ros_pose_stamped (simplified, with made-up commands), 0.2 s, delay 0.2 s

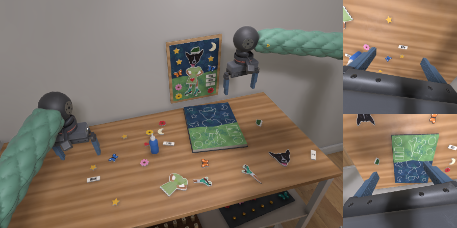R 737 -57 275, 0 0 -100, 0 100 0, 110. L 636 589 236, 5 -3 -100, 18 98 -2, 110. Base. Camera 5 417 835, 76 -19 -63, -29 -96 -7
right_pose: {position: {x: 0.7375, y: -0.0571, z: 0.2748}, orientation: {x: 0.000, y: -1.000, z: 0.001, w: 0.001}}
right_gripper: {position: 0.1100}
left_pose: {position: {x: 0.6357, y: 0.5892, z: 0.2364}, orientation: {x: 0.091, y: 0.995, z: -0.014, w: 0.028}}
left_gripper: {position: 0.1100}
base: {forward: 0.0000, left: 0.0000, turn_left: 0.000}

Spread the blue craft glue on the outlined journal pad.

right_pose: {position: {x: 0.7380, y: -0.0567, z: 0.2744}, orientation: {x: 0.000, y: -1.000, z: 0.001, w: 0.000}}
left_pose: {position: {x: 0.6486, y: 0.5464, z: 0.2155}, orientation: {x: 0.369, y: 0.920, z: -0.017, w: 0.134}}
left_gripper: {position: 0.0663}
base: {forward: 0.0001, left: 0.0000, turn_left: 0.000}
